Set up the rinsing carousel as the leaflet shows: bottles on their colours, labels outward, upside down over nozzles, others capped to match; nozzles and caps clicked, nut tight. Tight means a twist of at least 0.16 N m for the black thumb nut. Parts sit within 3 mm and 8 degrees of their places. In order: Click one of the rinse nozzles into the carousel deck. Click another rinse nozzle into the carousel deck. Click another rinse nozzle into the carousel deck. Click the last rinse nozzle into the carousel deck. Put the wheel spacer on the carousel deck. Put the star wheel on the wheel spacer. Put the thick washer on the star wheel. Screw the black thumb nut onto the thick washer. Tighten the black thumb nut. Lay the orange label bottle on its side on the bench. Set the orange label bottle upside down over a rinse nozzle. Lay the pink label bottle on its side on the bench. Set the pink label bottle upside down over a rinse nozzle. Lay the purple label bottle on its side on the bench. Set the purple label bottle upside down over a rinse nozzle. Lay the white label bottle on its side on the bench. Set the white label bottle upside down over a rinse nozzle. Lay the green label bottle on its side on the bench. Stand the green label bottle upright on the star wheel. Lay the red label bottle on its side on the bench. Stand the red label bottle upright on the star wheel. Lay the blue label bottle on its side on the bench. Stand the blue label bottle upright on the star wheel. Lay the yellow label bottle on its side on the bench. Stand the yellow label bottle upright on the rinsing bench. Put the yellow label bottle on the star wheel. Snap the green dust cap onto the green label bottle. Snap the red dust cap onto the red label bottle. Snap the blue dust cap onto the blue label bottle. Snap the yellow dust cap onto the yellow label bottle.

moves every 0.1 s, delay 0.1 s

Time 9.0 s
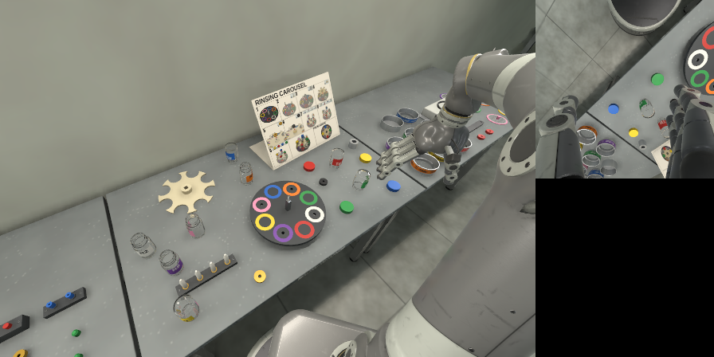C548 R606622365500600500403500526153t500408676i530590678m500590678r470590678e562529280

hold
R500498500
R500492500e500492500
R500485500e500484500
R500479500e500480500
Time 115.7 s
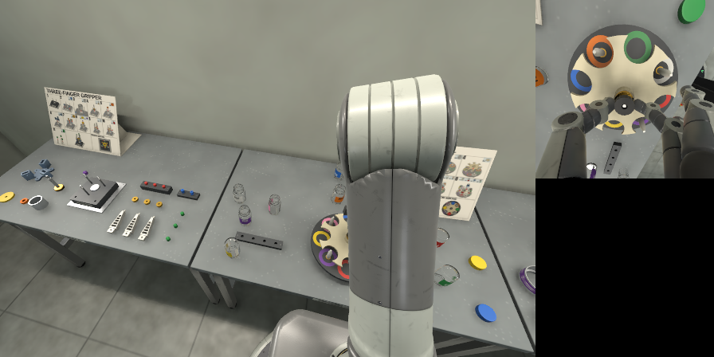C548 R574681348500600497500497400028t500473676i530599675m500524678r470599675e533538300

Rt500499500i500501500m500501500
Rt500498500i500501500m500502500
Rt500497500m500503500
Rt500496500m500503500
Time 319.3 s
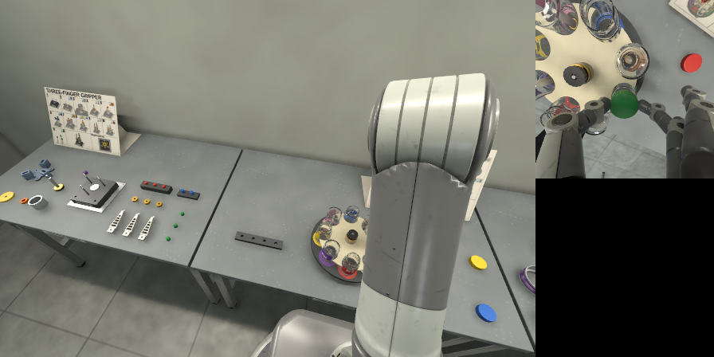C548 R597678343502600500597498525045t500465675i530600675m500533677r470600675e542537301

Rt500497500m500503500
Rt500496500m500503500
Rt500488500i500512493m500512500r500512493
Rt500490500i500518488m500510500r500514491
Rt500493500i500518488r500513491
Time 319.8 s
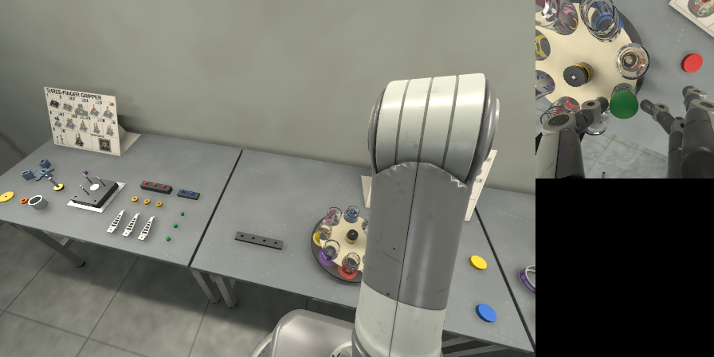C548 R597678343502600500597498525059t500458675i530606672m500540678r470606672e542537301

Ri500513490r500506495
R500498500i500509493r500514488
R501490501500503500500i500506495r500515488
R504483503500508500500
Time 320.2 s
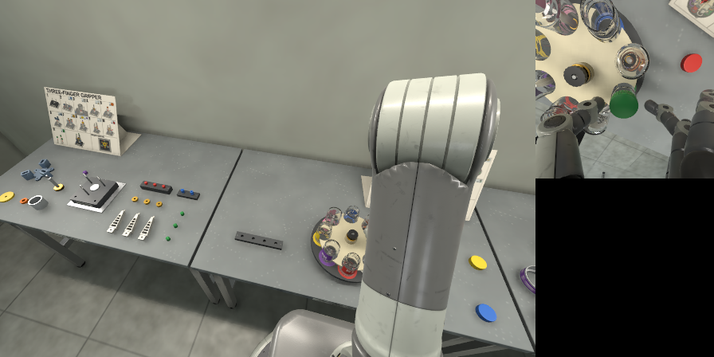C548 R597677343502600500597498525068t500453675i530622659m500545678r470614666e542537301

R516483511500516500500r500508493
R529488520500525500500
R539495527500530500500
R543499530500533500500r500501499
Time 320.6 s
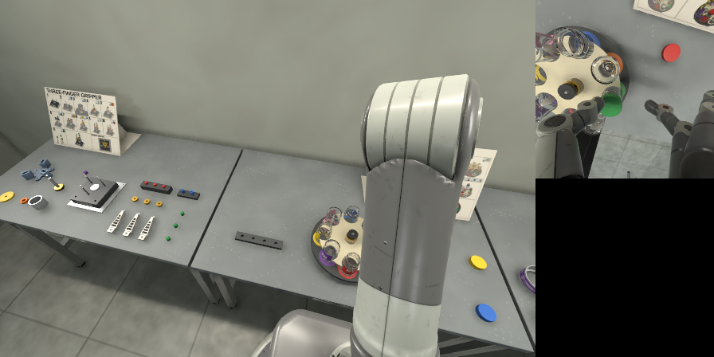C548 R606670350502600500600498495068t500453675i530624657m500545678r470624658e541539303

R543504530500533500500
R542511530501532500500
R538523527501528500500
R533532523501525499500
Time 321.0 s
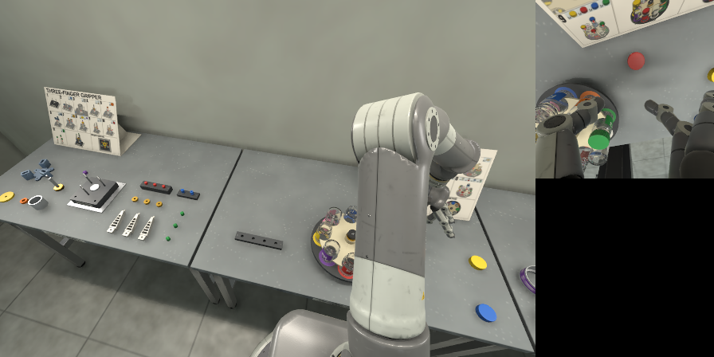C548 R625674363501600498585498447068t500453675i530624657m500545678r470624657e547554321

R528538519501521499500
R522538515501516499500
R514531509501510499500
R506521504502505499500
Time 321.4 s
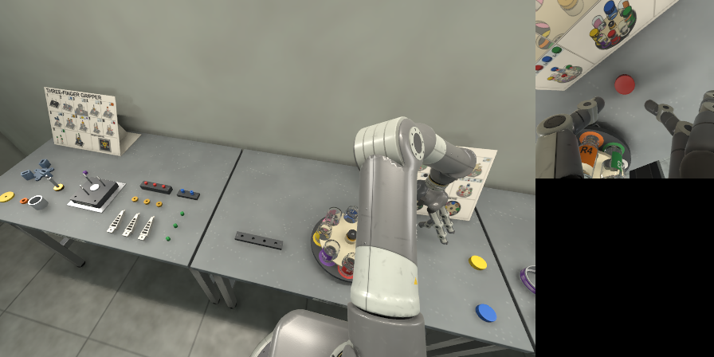C548 R636690370500600497566497425068t500453675i530624657m500545678r470624657e557573333

R502511501
R501504500501500499500
R500501501
hold
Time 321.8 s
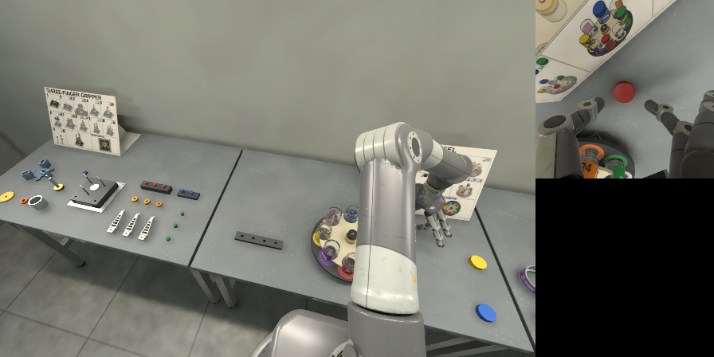C548 R638694371501600498563498423068t500453675i530624657m500545678r470624657e559577336

hold
hold
R500512500t500505501m500495501
R499524500e501516507
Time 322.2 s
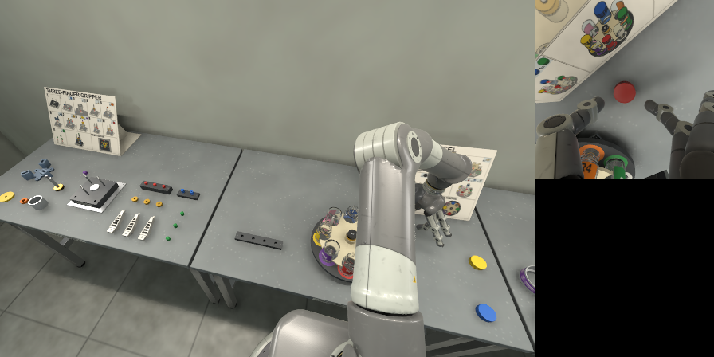C548 R638695372502600499564498423068t500453675i530624657m500545678r470624657e559577336

R499527500
R500522500t500505500m500495500
R500514500t500505500m500494500
R500508500t500505500
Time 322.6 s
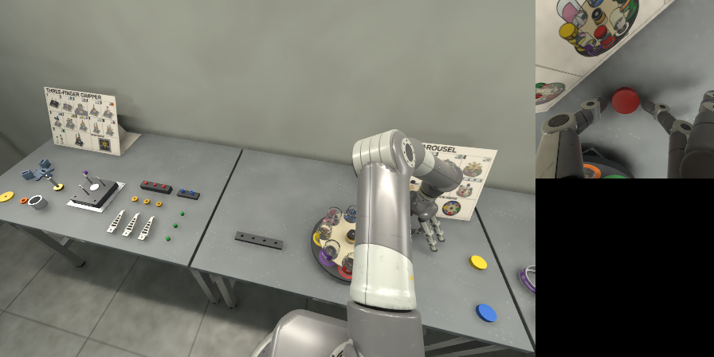C548 R637705371501600498564498423057t500459676i530624657m500539678r470624657e560584338

Rt500505500m500494500
Rt500506500m500494500
Rt500506500m500494500
R500498499500501500500t500504499m500494498
R497485497500503500500t500511497i500497503m500483495r500495505
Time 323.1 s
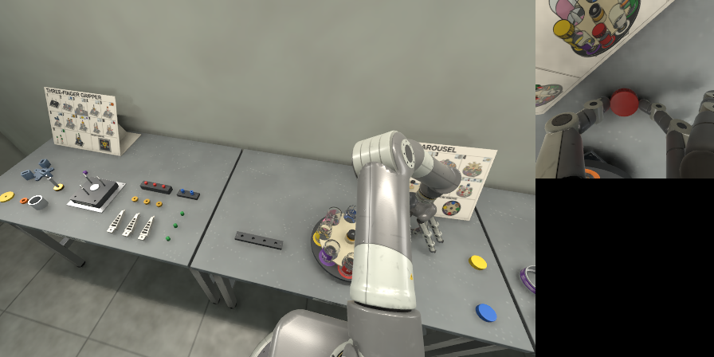C548 R637706372501600499564498423047t500464676i530624657m500533679r470624657e560584339

R492469495500505500500t500517494i500493506m500472490r500493506
R483457489500506500500t500520494i500491508m500470490r500493506
R474452483499506500500t500520494i500490508m500469489r500492506
R470451479499506500500i500492506r500492506
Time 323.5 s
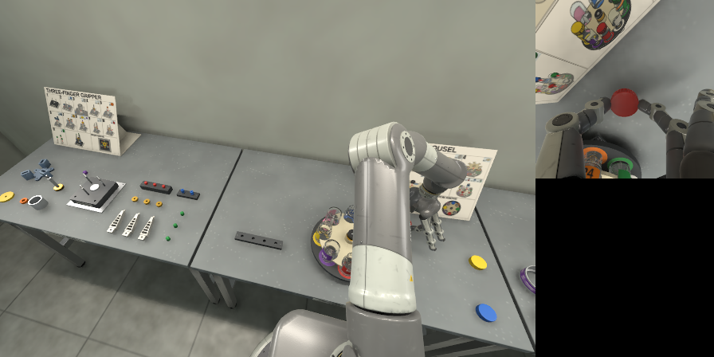C548 R634695369501600499558499419044t500465676i530618663m500532678r470619662e554575335

R468453478499505500500i500493505r500492506
R464459475499506501500r500492505
R459466472499507501500r500492505e462469471
R454477469499507501500i500498501
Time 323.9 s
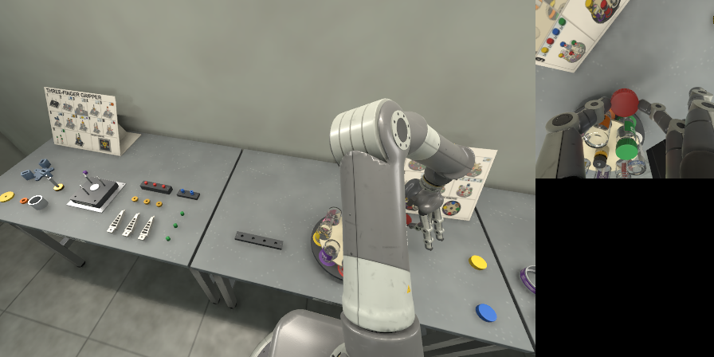C548 R619674359502600500551499414043t500466676i530610669m500532678r470610669e539557324

R451487467498507501500i500498501r500493504
R451495467498507501500i500497502
R451499467499508501500i500496502
R452500468499508500500r500497502
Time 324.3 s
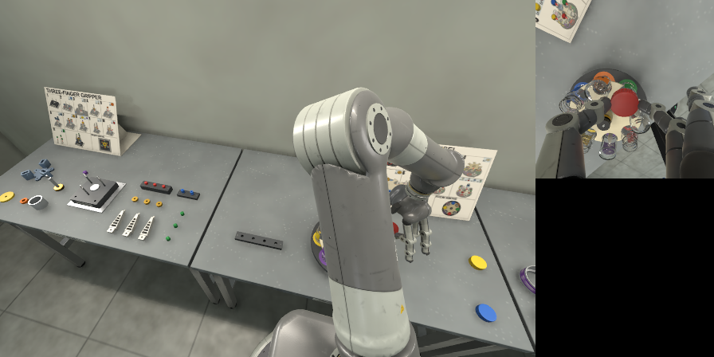C548 R598667345501600499541499409043t500466676i530607671m500532678r470602673e522546309

R453500468498507500500e474484459
R456502470498507501500i500496502r500498501e486481456
R460504472499507501500i500496502r500500499e495480456
R470509480e499487472
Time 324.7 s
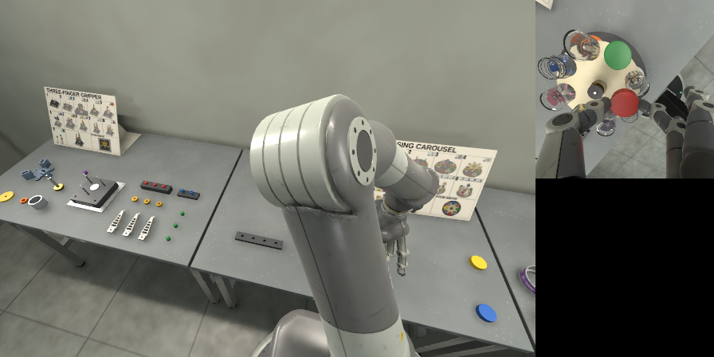C548 R578667331501600499529499404043t500466676i530603673m500532678r470599675e511538290

R483513489499502500500i500496502r500499500e499497494
R493511496r500496502
R498505498
R499501498
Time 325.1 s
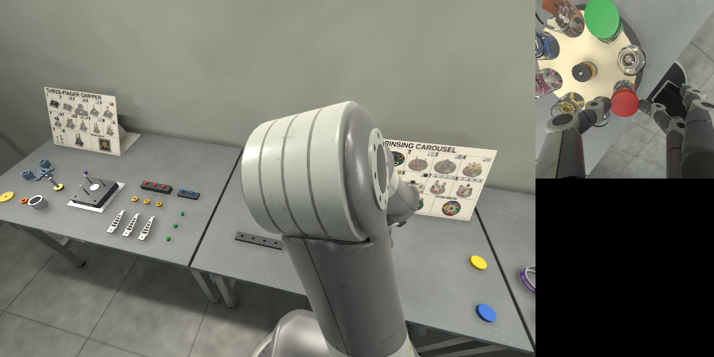C548 R569672325501600498525498403043t500466676i530598675m500532678r470598675e510536283

hold
hold
hold
hold
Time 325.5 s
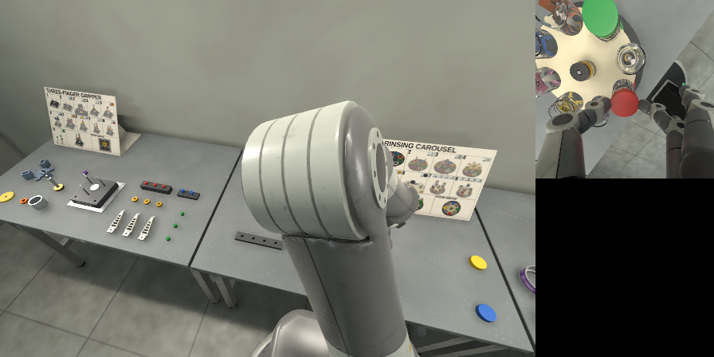C548 R568672325501600498525498403043t500466676i530598675m500532678r470595677e510536284

R500500501500500501500
R500501501
R501503501
R500504500
R500505500
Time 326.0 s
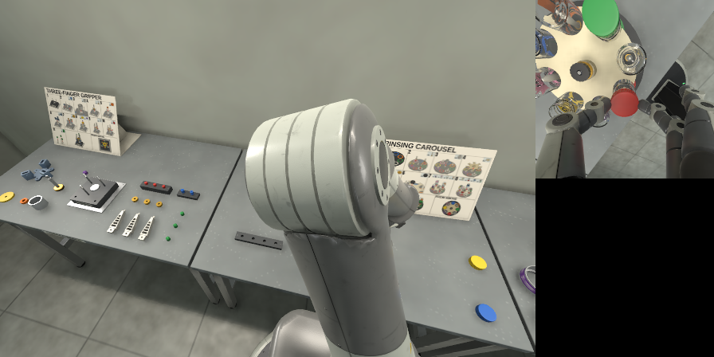C548 R569673325500600498525498403043t500466676i530598675m500532678r470595677e511536285

R500506500
R500506500
R500505500
R500505500
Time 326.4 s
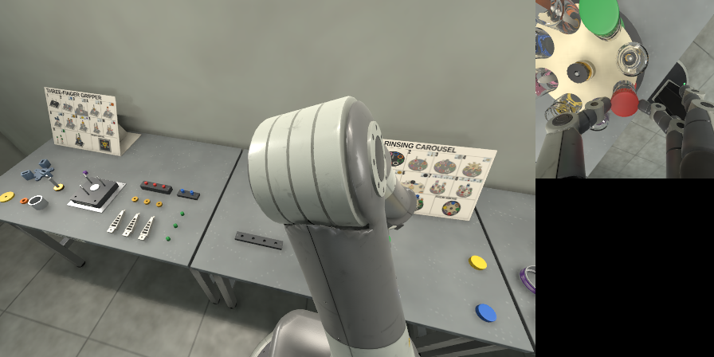C548 R568676325500600498525498403043t500466676i530598675m500532678r470595677e511537287

R501506500
R501506500
R500505499
hold
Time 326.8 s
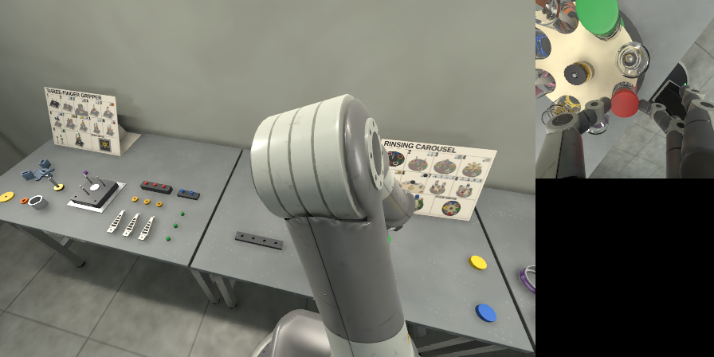C548 R569678326500600498525498403043t500466675i530598675m500532678r470595677e511537289

R500504500
hold
hold
R500500500
hold
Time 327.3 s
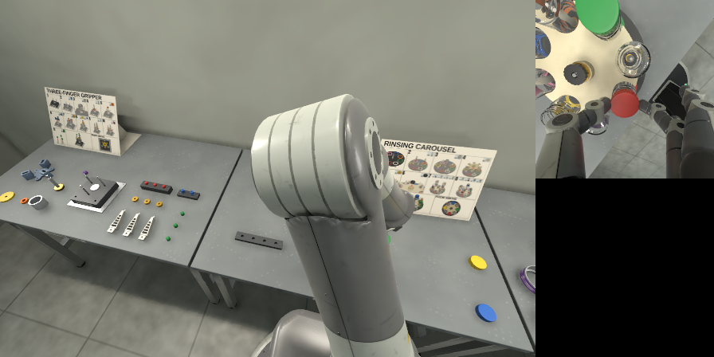C548 R569678326500600498525498403043t500466675i530598675m500532677r470595677e512538289

hold
hold
hold
R500500500
hold
hold
hold
R500500500
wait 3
Rt500514497i500499500m500478494
Rt500504499m500493499
Rt500499500i500501500m500501500
Rt500498500i500501500m500502500
Rt500497500m500503500
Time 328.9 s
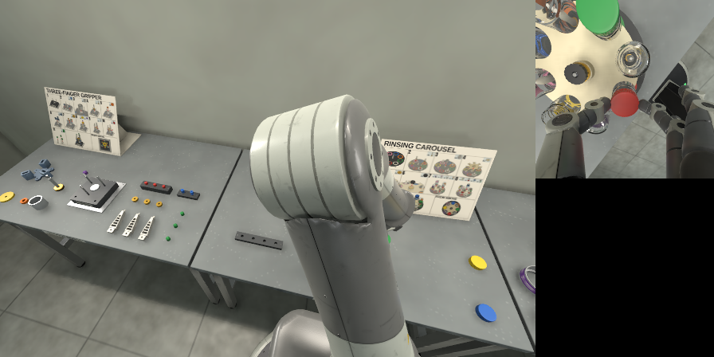C548 R568677326500600498525498403047t500464676i530598675m500534678r470595677e511537288

Rt500496500i500501499m500504500r500502499
Rt500488500i500514492m500511500r500516491
Rt500490500i500516490m500509500r500519489
Ri500516490r500519488
Rt500497500i500513491r500516489
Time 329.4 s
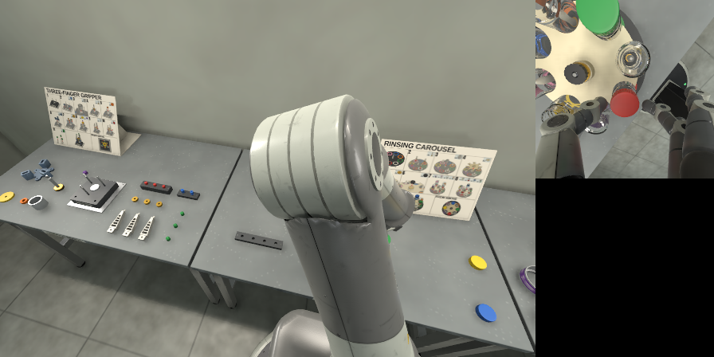C548 R568677326500600498525498403064t500456676i530608670m500542678r470606670e511537289

R501498500i500512491r500512491
R503491499i500508493
R509484497r500503497
R524484492500499500500
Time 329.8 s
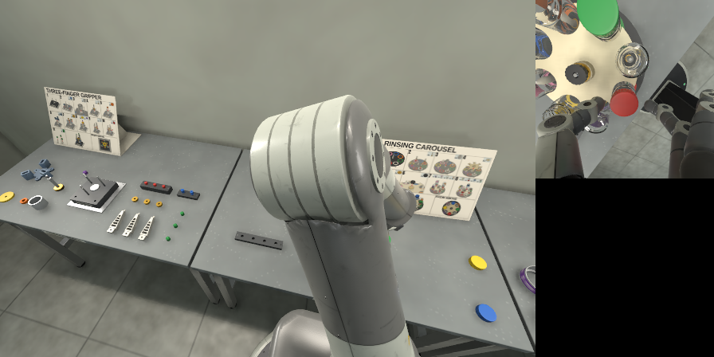C548 R569676325500600498525498403068t500453676i530622660m500544678r470623659e511537287

R538488489r500502498
R546493487499499500500i500501499r500504496
R548497485499499500500
R547499485500499500500
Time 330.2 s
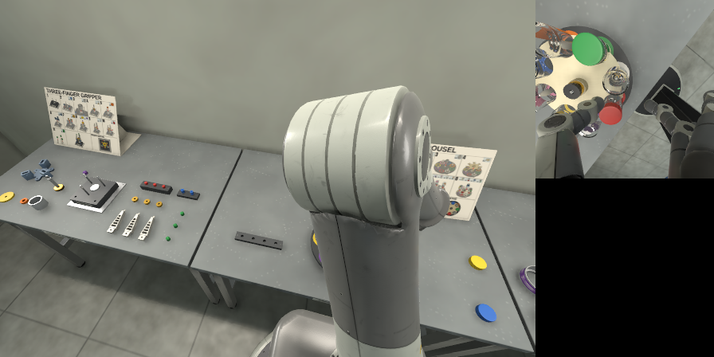C548 R584670321500600498527498404068t500453676i530624657m500544678r470622660e520534288

R547500486500499499500
R547500486500499499500
R547500486500499499500
R548500486
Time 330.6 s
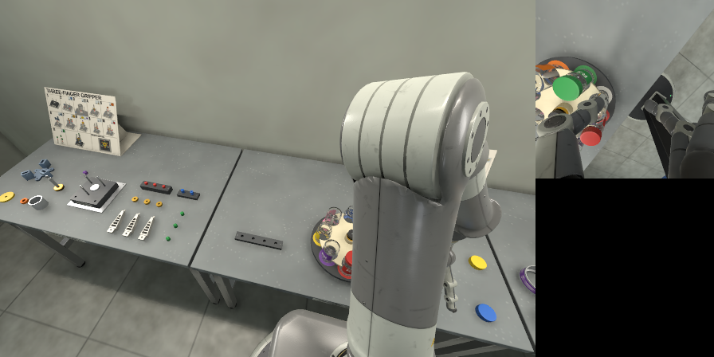C548 R605670314499600498529498404068t500453676i530625657m500544678r470622659e535534295

R549500485500499499500
R549501485
R550503485500499499500
R550507485
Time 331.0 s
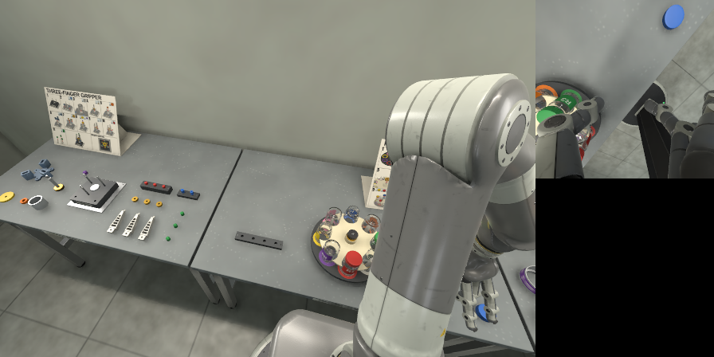C548 R626670308500600498530498405068t500453676i530625657m500544678r470622659e551538302

R550511485500499499500
R548516485r500503497
R547520485
R545523486501499499500r500504496
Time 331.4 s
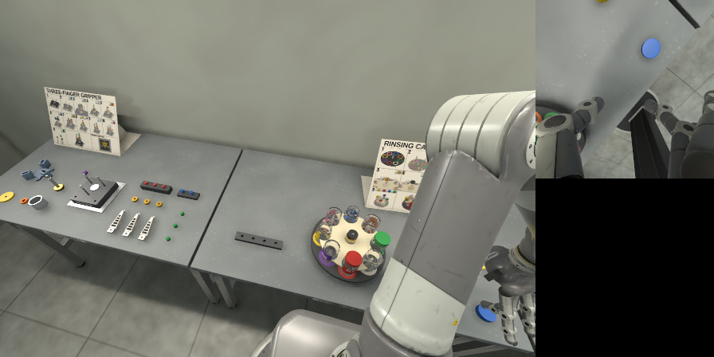C548 R648675301500600498532498405068t500453676i530625657m500544678r470622659e570546308

R543526488
R540527489
R534526490
R523522493500499498500
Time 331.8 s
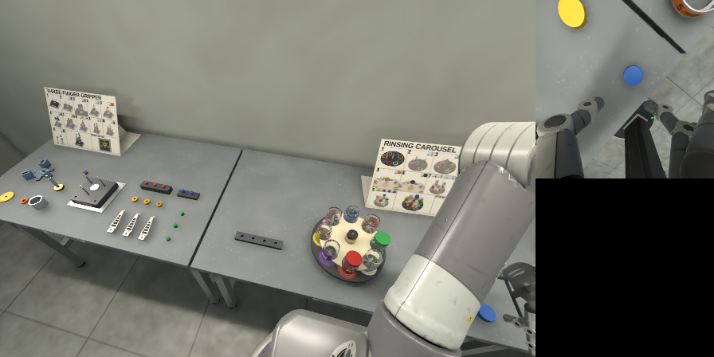C548 R667687295499600498533498405068t500453676i530625657m500544678r470622660e590559310

R512516497
R504508500
R501503500
R500501500
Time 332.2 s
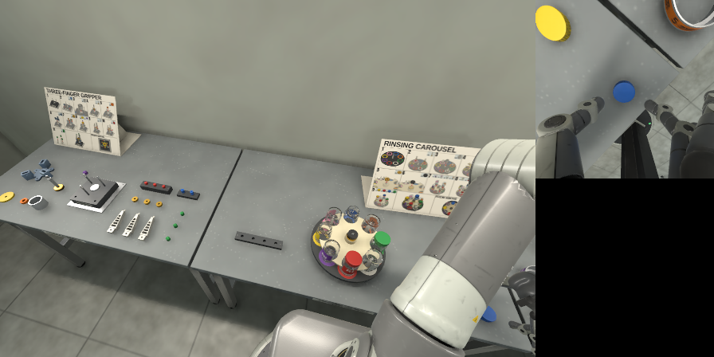C548 R674694293500600498534498406068t500453676i530625657m500544678r470622660e597565310

hold
hold
hold
R500501500t500501500m500499500r500503497
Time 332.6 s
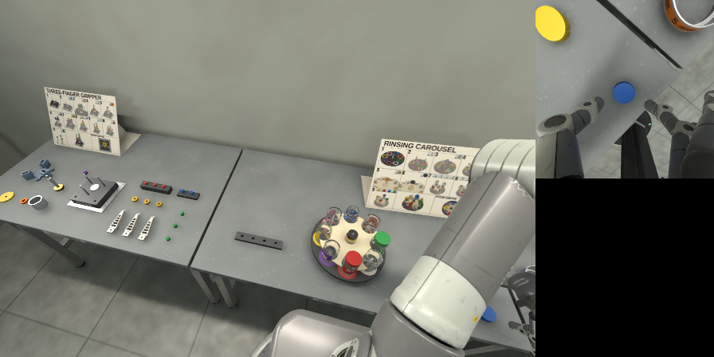C548 R674695293501600498533498406068t500453676i530625657m500544678r470622660e597565310

R499512500t500505500m500495500
R499523501
R499525501t500505500m500495500
R499521500t500505500m500495500
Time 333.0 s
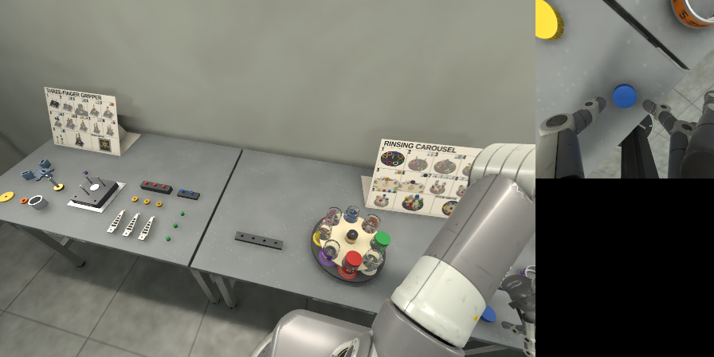C548 R674701293501600498533498406061t500457676i530625657m500541678r470621661e599568311

R499514499t500505500m500495500
R500508500t500505500m500495500
R500503500t500505500m500495500
R500501500t500505500m500495500
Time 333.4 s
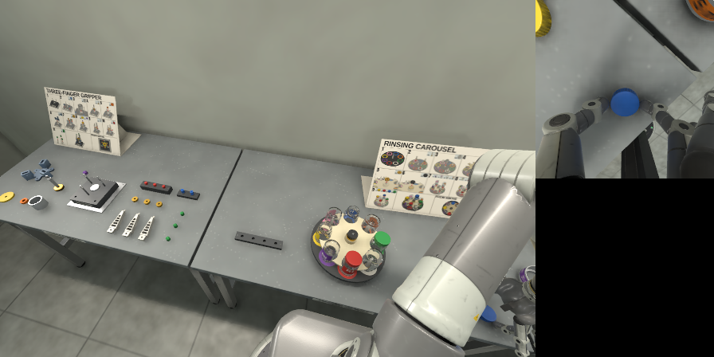C548 R674707293501600498533498406051t500461676i530625657m500535678r470621661e602572312

Rt500505500m500495500
R500498500t500501500m500499500
R496487502500496500500t500507499i500497503m500488497r500502498
R491473507500490500500t500514496i500493506m500477492r500499501
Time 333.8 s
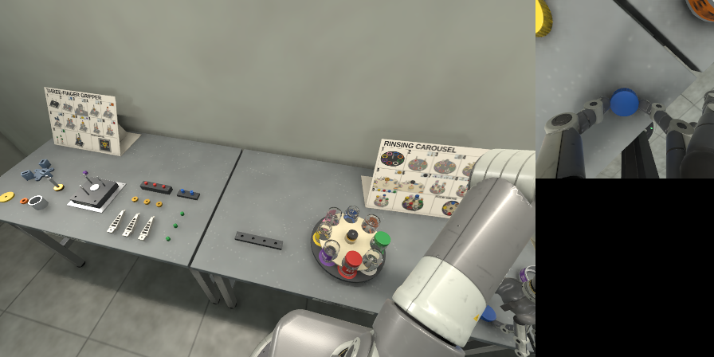C548 R674706293501600498534498406047t500464676i530625657m500534679r470621661e602571312

R481462515500485500500t500519494i500493506m500469489r500495504
R472459524500481500500t500519494i500492506m500472490r500493505
R468459527499479500500t500520494i500492506m500471490r500492506
R466460528499478501500i500492506r500492506
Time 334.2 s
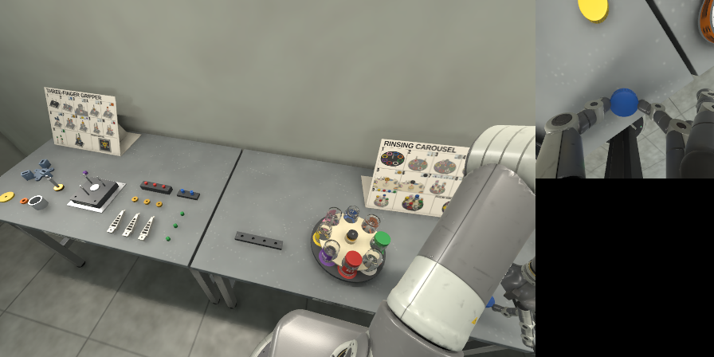C548 R665689301502600499556498417043t500465675i530616664m500531677r470614666e590558309

R465462529499478501500i500492505r500492505
R464465530499477501500i500492505r500495503
R461471532500475501500i500492505r500498501
R459477534500474501500i500492505r500496502
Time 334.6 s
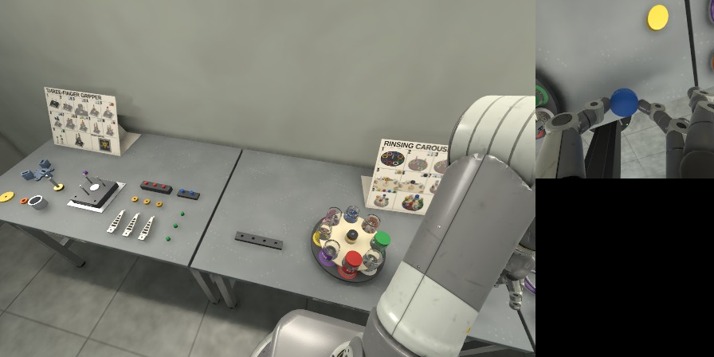C548 R649673314503600499581497442043t500465675i530607670m500531678r470606671e573544304

R457485536499473501500i500492504r500495503
R454492538499472501500
R454497538500471501500r500496502
R455499537500472501500i500496502r500498501
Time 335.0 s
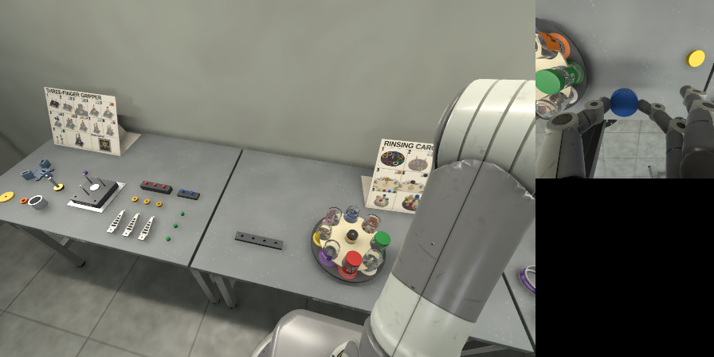C548 R630667330503600500598497481043t500465675i530598675m500531678r470602674e560536297

R455500537500472501500
R455500538500471501500r500498501
R455500537500472500500
R455500537500472500500e485502505
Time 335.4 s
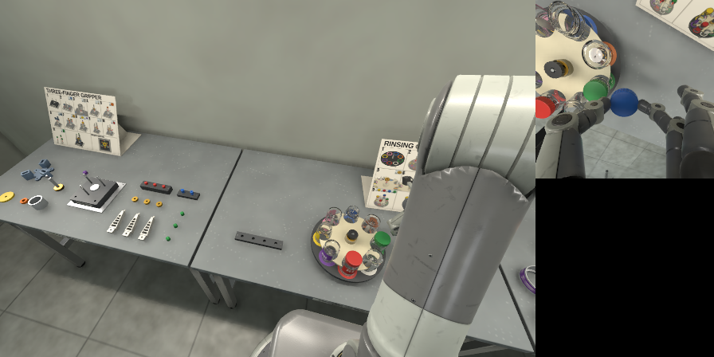C548 R610667347502600500597498525043t500465675i530595676m500531678r470600675e553534295

R454500537500472501500
R455501537500472501500
R458502535500473500500
R462504532501476500500
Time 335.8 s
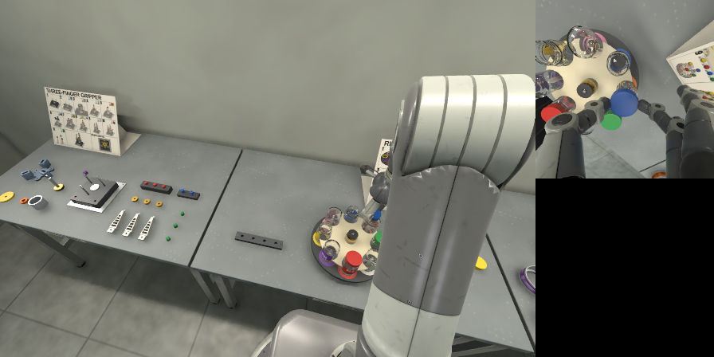C548 R590668364502600501577498564043t500465675i530595677m500531678r470599675e547536298

R475509521501484501500
R488513510500493501500
R496509504501498501500
R498504501501499500500
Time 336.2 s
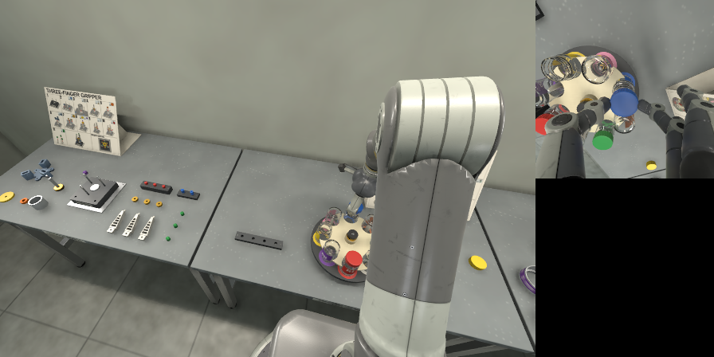C548 R580672372501600501562498578043t500465675i530595677m500531678r470598675e545539303

hold
hold
hold
R500500500500500501500
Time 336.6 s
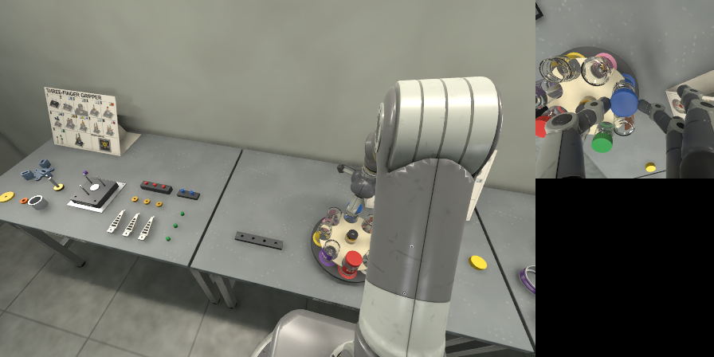C548 R580672372502600502562498579043t500465675i530595677m500531678r470598675e545539303

R501501500
R501503500
R500505499
R500506499
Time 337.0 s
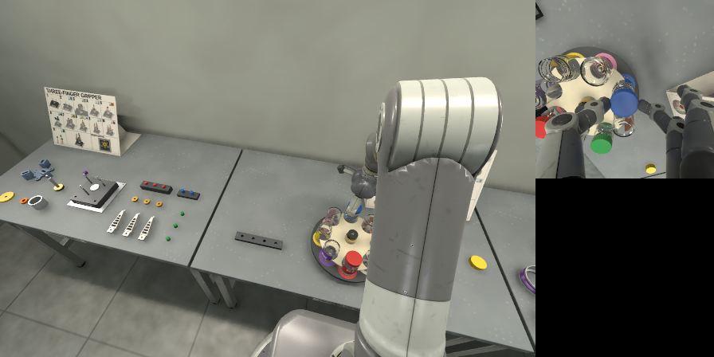C548 R580673372501600502562498579043t500465675i530595677m500531678r470598675e545539304

R501505500
R500505500
R500506500
R500506500
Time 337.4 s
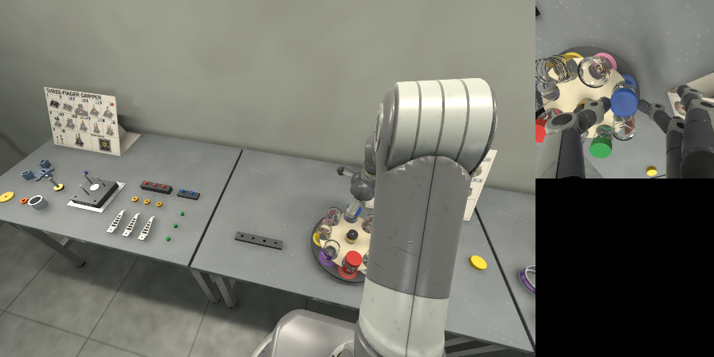C548 R580676372501600502562498579043t500465675i530595677m500531678r470598675e546540305

R500505500
R500505500
R499506500
hold
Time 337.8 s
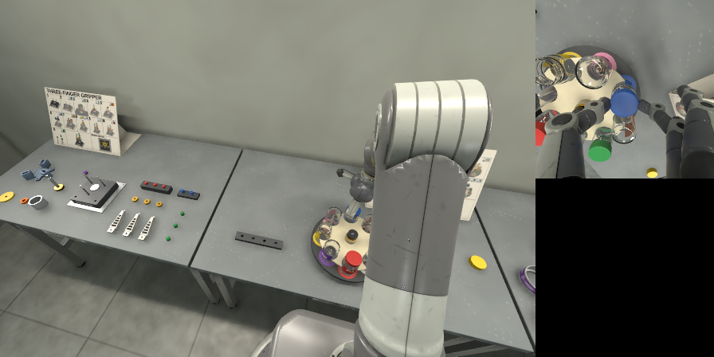C548 R580678372501600502562498579043t500465675i530595677m500531677r470598675e546541307

hold
hold
R500500501
hold
hold
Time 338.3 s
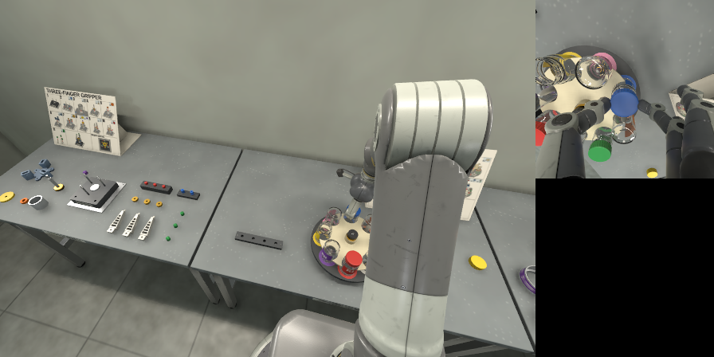C548 R580677372501600502562498579043t500465675i530595677m500531678r470598675e546541306

R500501500
hold
R500500500
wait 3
Rt500514497m500479494
Rt500504499m500494499
Rt500499500m500501500
Rt500498500m500502500
Rt500497500m500503500
Rt500496500i500502499m500504500r500502499
Rt500488500i500516491m500511500r500514492
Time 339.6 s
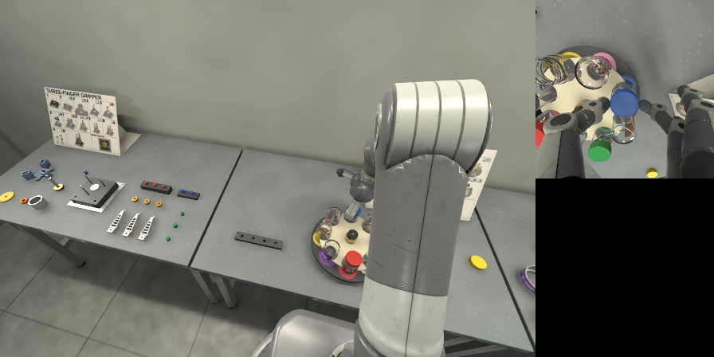C548 R580677372501600502562498579049t500462675i530595677m500535678r470599675e546541306

Rt500490500i500519489r500516490
Rt500493500i500519488r500514491
Ri500515489r500510493
R501498500i500512491r500511491
